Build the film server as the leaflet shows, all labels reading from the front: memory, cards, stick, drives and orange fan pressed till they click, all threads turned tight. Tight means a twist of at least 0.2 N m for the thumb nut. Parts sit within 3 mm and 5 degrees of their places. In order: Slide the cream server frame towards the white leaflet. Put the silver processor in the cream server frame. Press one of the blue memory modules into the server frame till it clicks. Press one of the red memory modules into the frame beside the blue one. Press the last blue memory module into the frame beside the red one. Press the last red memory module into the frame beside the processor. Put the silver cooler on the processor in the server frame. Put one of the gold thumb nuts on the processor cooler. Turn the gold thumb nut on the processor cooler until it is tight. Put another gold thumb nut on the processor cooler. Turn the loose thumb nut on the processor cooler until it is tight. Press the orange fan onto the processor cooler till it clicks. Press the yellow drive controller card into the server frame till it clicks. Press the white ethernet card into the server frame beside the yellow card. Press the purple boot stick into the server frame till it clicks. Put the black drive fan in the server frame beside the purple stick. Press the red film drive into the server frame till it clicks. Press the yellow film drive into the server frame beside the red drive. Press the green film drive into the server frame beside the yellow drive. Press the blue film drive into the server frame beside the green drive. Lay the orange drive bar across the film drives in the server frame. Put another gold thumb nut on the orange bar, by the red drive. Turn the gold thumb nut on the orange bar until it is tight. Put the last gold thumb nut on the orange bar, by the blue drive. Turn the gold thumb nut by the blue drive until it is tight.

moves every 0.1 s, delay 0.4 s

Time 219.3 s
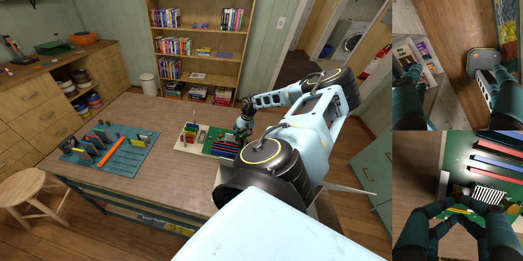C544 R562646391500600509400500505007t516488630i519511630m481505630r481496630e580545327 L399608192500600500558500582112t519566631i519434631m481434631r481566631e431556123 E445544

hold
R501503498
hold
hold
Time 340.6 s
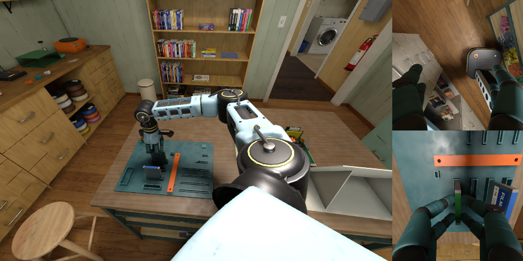C544 R456637359500600499491499400007t519489631i519512632m481512632r481489632e530568347 L399608192500600500558500582112t519566631i519434631m481434631r481566631e432556122 E445544

Rt500524485
hold
hold
R501486500
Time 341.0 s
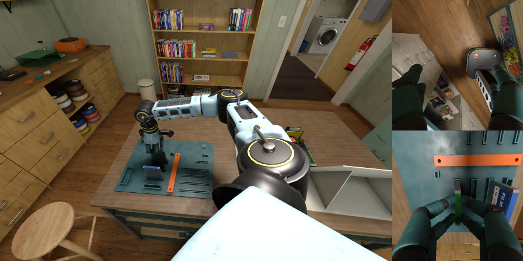C544 R456638359500600499491499400003t519491630i519510630m481510631r481491631e531568347 L399608191500600500558500582112t519566631i519434631m481434631r481566631e432557122 E445544

R502472500
R507458501
R514453504
R529461509
R544474514
R554485517
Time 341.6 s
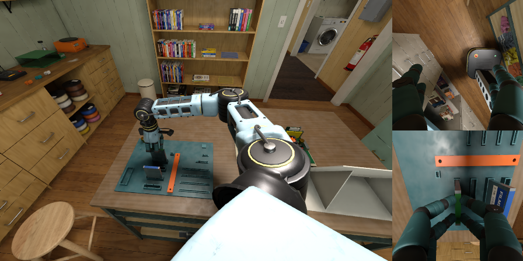C544 R456632359500600499491499400003t519491630i519510630m481510631r481491631e532566347 L399608191500600500558500582112t519566631i519434631m481434631r481566631e432556122 E445544

R558490518
R559491519
R559491518
R559492518
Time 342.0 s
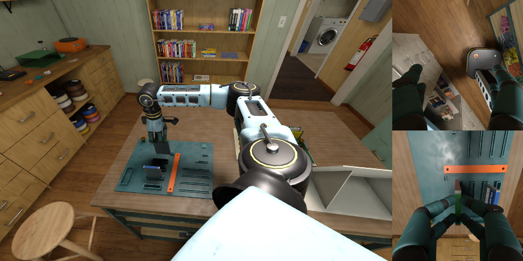C544 R466621362500600500491500400003t519491630i519510630m481510631r481491631e544561347 L399608191500600500558500582112t519566631i519434631m481434631r481566631e432557122 E445544

R558492518
R558491518
R558491518
R558491518500501500500
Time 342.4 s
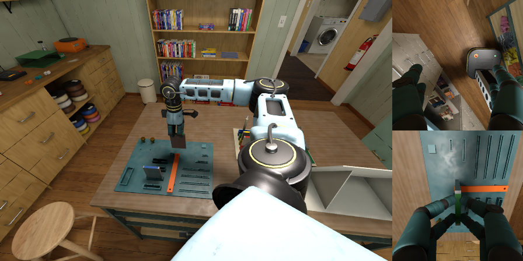C544 R486618368500600500491500400003t519491630i519510630m481510631r481491631e560557342 L399608192500600500558500582112t519566631i519434631m481434631r481566631e432556122 E445544

R558491518
R559491518e526491478
R559492518e522494480
R558492518
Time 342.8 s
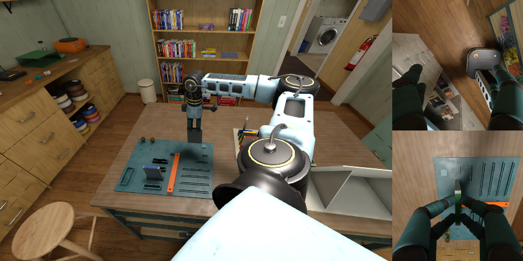C544 R505615375500600499491499400003t519491630i519510630m481510631r481491631e572552335 L399608192500600500558500582112t519566631i519434631m481434631r481566631e431556122 E445544

R558492518
R558491518
R558491518500501499500
R558492518
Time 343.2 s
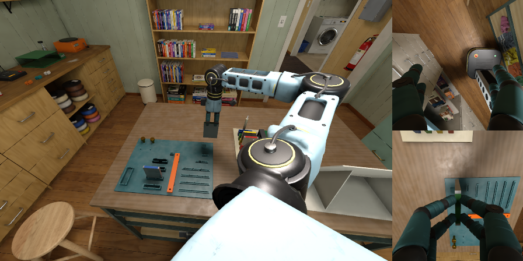C544 R524612381499600499491499400003t519491630i519510630m481510631r481491631e580549328 L399608192500600500558500582112t519566631i519434631m481434631r481566631e431556122 E445544

R558494518
R557499517e505502494
R555506517
R550519515
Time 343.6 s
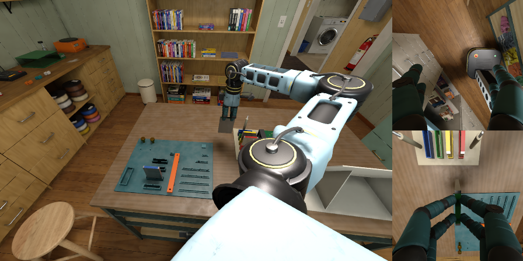C544 R544610388499600499490499401003t519491630i519510630m481510631r481491631e584547323 L399608192500600500558500582112t519566631i519434631m481434631r481566631e431556122 E445544

R543532513
R531540509
R520539506
R510527502
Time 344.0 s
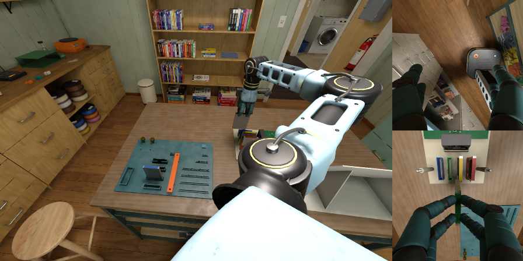C544 R563611394499600498490498401003t519491630i519510630m481510631r481491631e585548322 L399608192500600500558500582112t519566631i519434631m481434631r481566631e431556122 E445544

R504514500
hold
hold
Rt500523486i500462471
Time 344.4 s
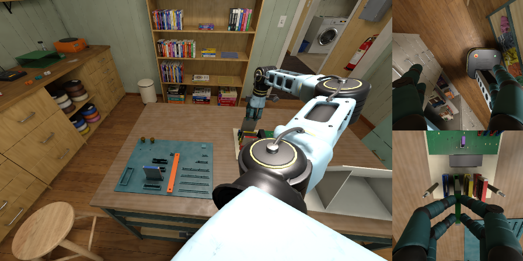C544 R573623397500600498490498401003t519491630i519510630m481510631r481491631e583550324 L399608192500600500558500582112t519566631i519434631m481434631r481566631e431556122 E445544

hold
hold
hold
R499499498
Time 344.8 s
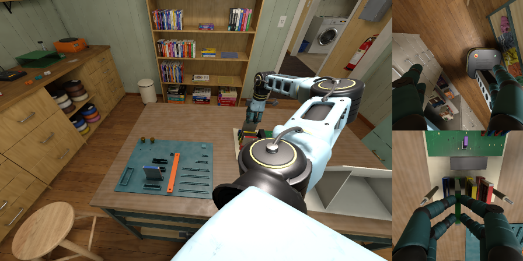C544 R573626397500600499490499401003t519491630i519510630m481510631r481491631e583550325 L399608192500600500558500582112t519566631i519434631m481434631r481566631e431556122 E445544

R498499498
hold
hold
R500498499
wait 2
R501499499
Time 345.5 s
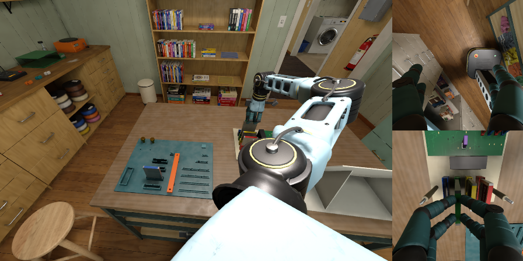C544 R573626397500600499490499401003t519491630i519510630m481510631r481491631e583550325 L399608192500600500558500582112t519566631i519434631m481434631r481566631e431556122 E445544

R501501499500501501500
R501503499499501501500
R500504499
R500505499
R500506499
R500506499
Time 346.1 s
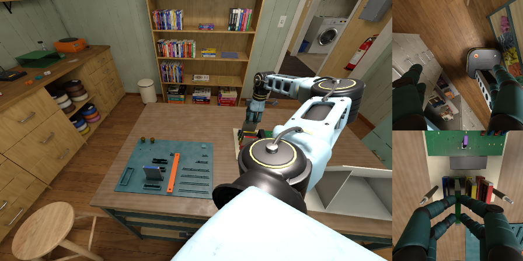C544 R573626397500600499489499401003t519491630i519510630m481510631r481491631e583550325 L399608192500600500558500582112t519566631i519434631m481434631r481566631e431556122 E445544

R500506499
R500506499
R500506499
R500506499
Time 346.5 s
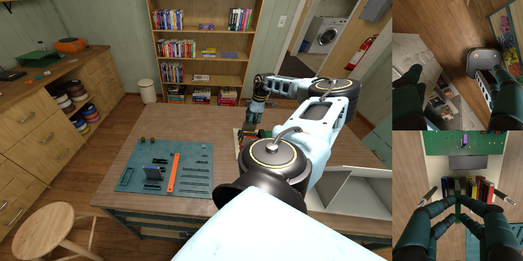C544 R573628397499600498489498401003t519491630i519510630m481510631r481491631e582550326 L399608192500600500558500582112t519566631i519434631m481434631r481566631e431556122 E445544

R500506499
R500506499
R500506499
R500506499
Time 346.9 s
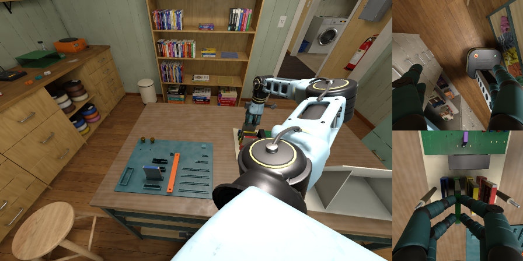C544 R573631397499600498489498401003t519491630i519510630m481510631r481491631e581551326 L399608192500600500558500582112t519566631i519434631m481434631r481566631e431556122 E445544

R500506499
R500506499
R500506499
R500506499
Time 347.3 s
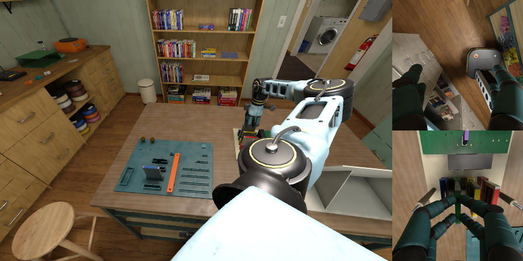C544 R573633397499600498489498401003t519491630i519510630m481510631r481491631e581551327 L399608192500600500558500582112t519566631i519434631m481434631r481566631e431556122 E445544

R500506499
R500506499
R500506499
R500507499
